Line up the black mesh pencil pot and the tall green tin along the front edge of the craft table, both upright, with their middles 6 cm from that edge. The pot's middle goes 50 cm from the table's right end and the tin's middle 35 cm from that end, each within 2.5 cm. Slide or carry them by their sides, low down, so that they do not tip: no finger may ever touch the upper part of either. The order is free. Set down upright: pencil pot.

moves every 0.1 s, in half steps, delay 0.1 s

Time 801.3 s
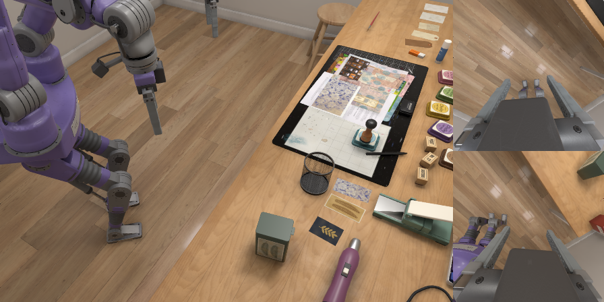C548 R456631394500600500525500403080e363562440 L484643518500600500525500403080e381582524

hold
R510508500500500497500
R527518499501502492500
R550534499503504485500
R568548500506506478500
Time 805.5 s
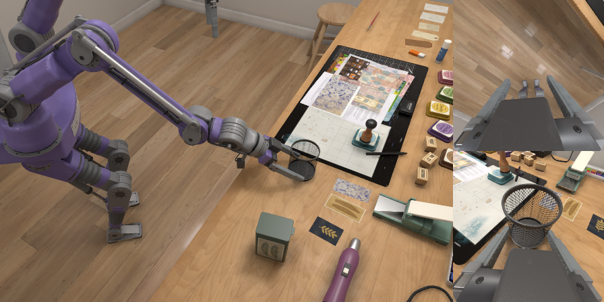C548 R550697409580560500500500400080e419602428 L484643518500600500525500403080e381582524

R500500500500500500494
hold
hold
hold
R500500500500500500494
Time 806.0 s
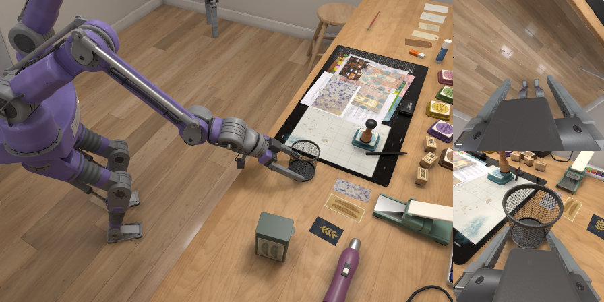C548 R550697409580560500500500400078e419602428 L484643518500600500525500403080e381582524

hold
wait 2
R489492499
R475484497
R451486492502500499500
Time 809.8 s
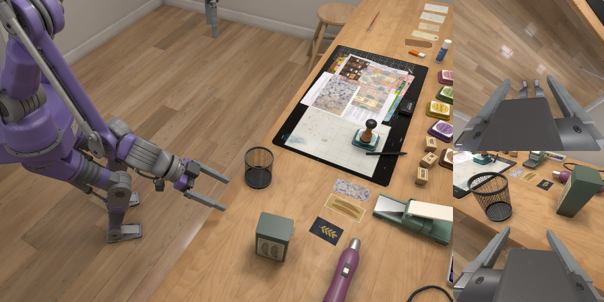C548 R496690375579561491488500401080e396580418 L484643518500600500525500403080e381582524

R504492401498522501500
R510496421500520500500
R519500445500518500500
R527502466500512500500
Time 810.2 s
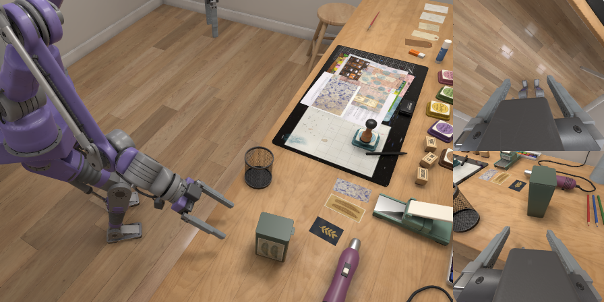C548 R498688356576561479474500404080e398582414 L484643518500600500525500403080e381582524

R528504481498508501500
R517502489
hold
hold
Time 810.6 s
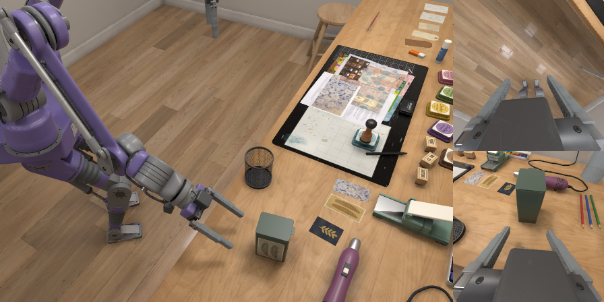C548 R503689352575561475469500405080e400584413 L484644518500600500525500403080e381582524

hold
R516512498502498499500
R532524493
R547532486501498502500
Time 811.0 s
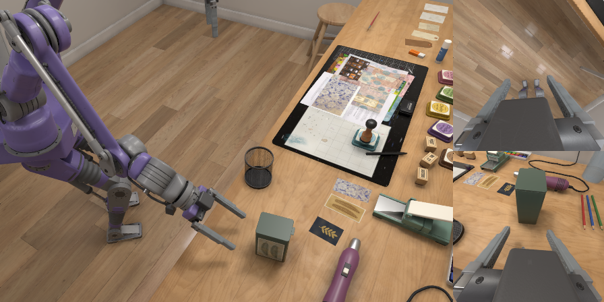C548 R506691352575561476470500405080e402587412 L484643518500600500525500403080e381582524

R555534486501498502500
R553528487500498500500
R546518487
R534510489
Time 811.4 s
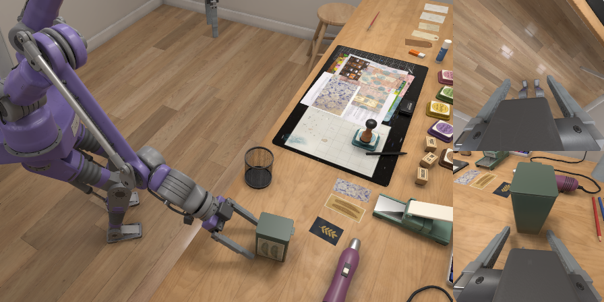C548 R517697349575562477471500404080e408596408 L484643518500600500525500403080e381582524

R524506492
R512502496
R504500499
hold
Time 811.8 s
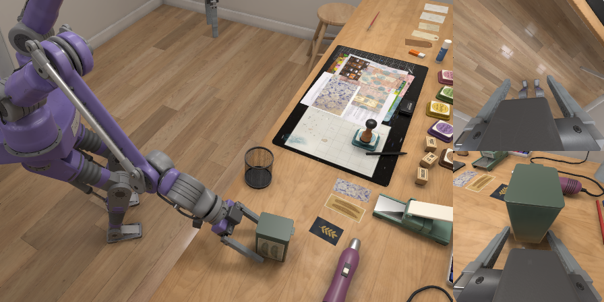C548 R520698348575562477471500404080e410598408 L484643518500600500525500403080e381582524

hold
R500500500500500500475
hold
hold
hold
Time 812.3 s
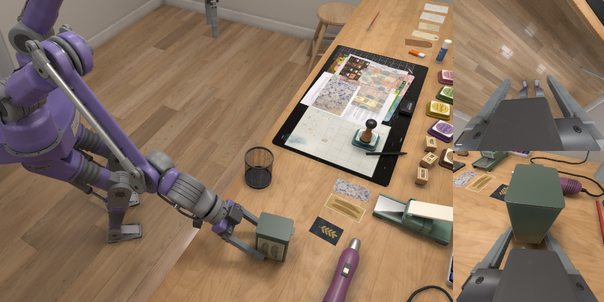C548 R520698348575562477471500404058e410598408 L484643518500600500525500403080e381582524

R500500500500500500494
hold
hold
R493490508
R482480516500502500500
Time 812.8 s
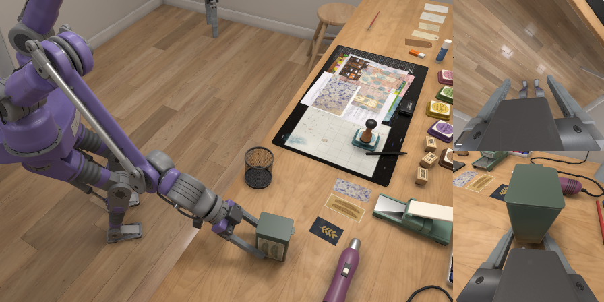C548 R520698348575562477471500404058e409597408 L484643518500600500525500403080e381582524

R466482534500508500500
R449490549500514500500
R439496559500518500500
R436500562500520500500
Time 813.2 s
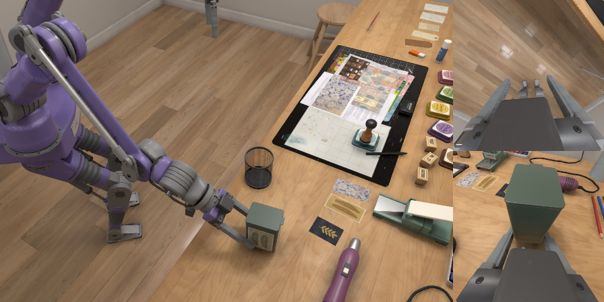C548 R511695356573562472464500407058e405589415 L484643518500600500525500403080e381582524

R441502558500518500500
R449502549500516500500
R459506539500512500500
R469510532500508500500
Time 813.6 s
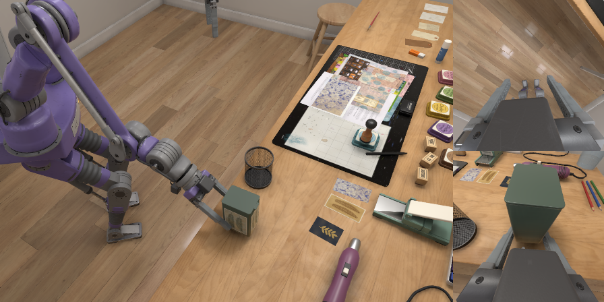C548 R499695368569561462452500412058e402583422 L484643518500600500525500403080e381582524

R480512520
R492514509
R497510502
hold
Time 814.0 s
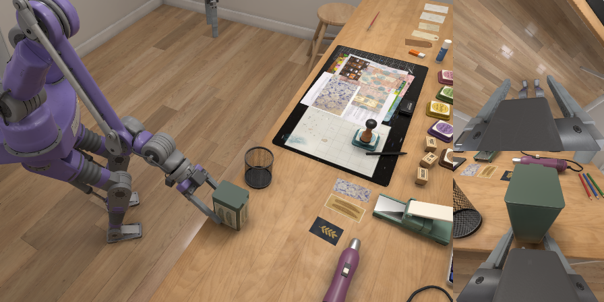C548 R495698371568561461450500413058e403584423 L484643518500600500525500403080e381582524

hold
hold
R502502499500502500522
hold
hold
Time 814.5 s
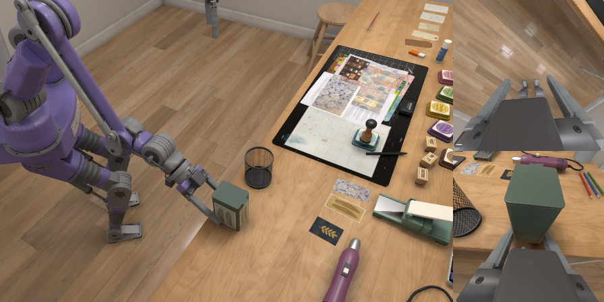C548 R495698371568561460449500414061e403584423 L484643518500600500525500403080e381582524

hold
hold
hold
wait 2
R489492509
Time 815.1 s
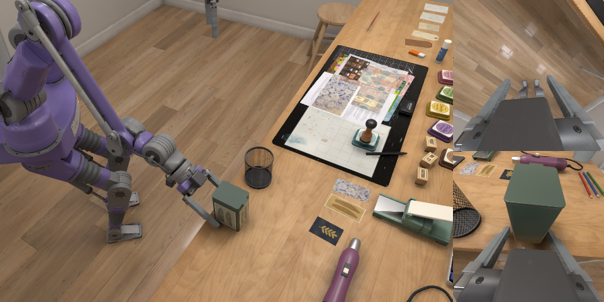C548 R495698371568561460449500414080e403584423 L484643518500600500525500403080e381582524

R475484517501500502500
R461472525
R452462529501498504500
R446448531503500508500
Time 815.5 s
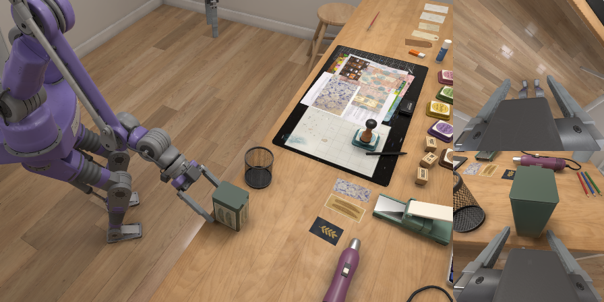C548 R489694375567562460449500414080e396577427 L484643518500600500525500403080e381582524

R444436533505500506500
R450428531505500506500
R457424526506500508500
R467426520505500509500
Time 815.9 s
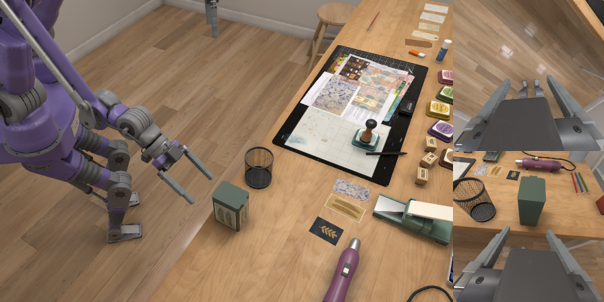C548 R478679382564567463449500414080e375566436 L484643518500600500525500403080e381582524

R478432514503500508500
R487446510
R492462503501500502500
R496480501501500502500
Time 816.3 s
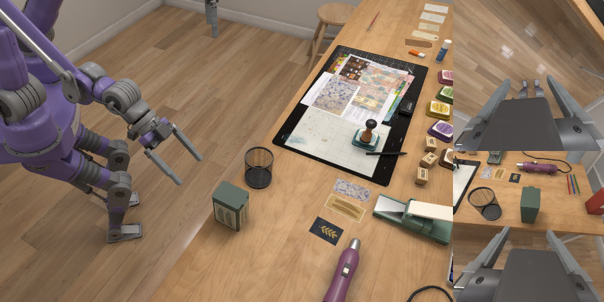C548 R473666385560571464449500414080e361562441 L484643518500600500525500403080e381582524

R500494500
hold
hold
hold
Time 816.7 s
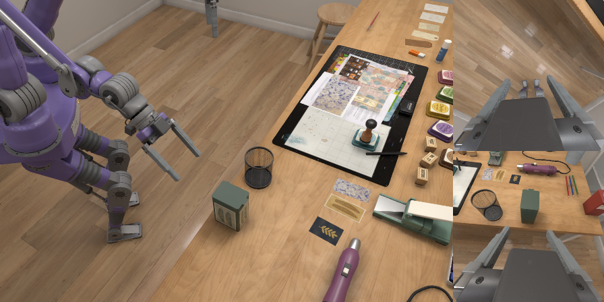C548 R473664384560572465449500414080e361562442 L484643518500600500525500403080e381582524

hold
hold
hold
hold
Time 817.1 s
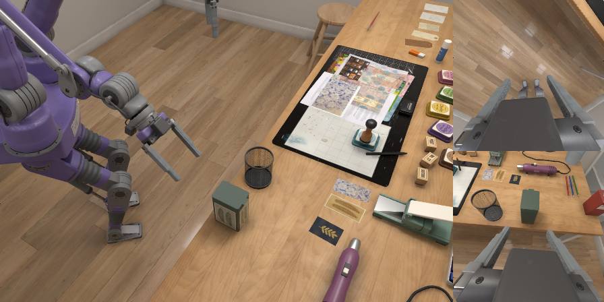C548 R473664384560572465449500414080e361562442 L484643518500600500525500403080e381582524

hold
hold
hold
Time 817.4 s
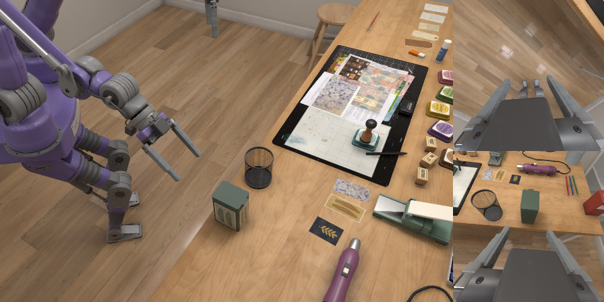C548 R473664384560572465449500414080e361562442 L484643518500600500525500403080e381582524

hold
hold
hold
hold
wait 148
done
